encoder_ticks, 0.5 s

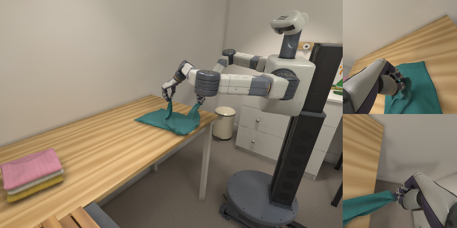R joints 96 33 -111 115 -122 95 -50, 511 -156 803, 0 0 -100, 71 -70 0, 0, tips 13 39 125, 22 50 126, 3 49 126, -12 47 121, -27 49 109. L joints 95 31 -94 92 60 -76 72, 647 107 901, 0 0 -100, -99 -10 0, 0, tips 16 -39 125, 22 -53 126, 2 -49 126, -12 -46 122, -28 -49 109. Torso joints 576. Base. Camera 232 1142 1315, 33 -85 -42, -93 -36 1
3139,2418,784,3360,659,3131,1484,0,13,39,125,22,50,126,3,49,126,-12,47,121,-27,49,109,3129,2399,981,3098,2725,1188,2868,0,16,-39,125,22,-53,126,2,-49,126,-12,-46,122,-28,-49,109,576,0,0,2048

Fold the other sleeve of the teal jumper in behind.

3139,2419,785,3360,660,3132,1483,1,19,76,105,18,29,115,5,39,120,-12,47,121,-27,49,109,3076,2416,984,3001,2782,1377,2578,0,20,-75,106,19,-32,116,5,-38,120,-12,-46,122,-28,-49,109,576,0,0,2048
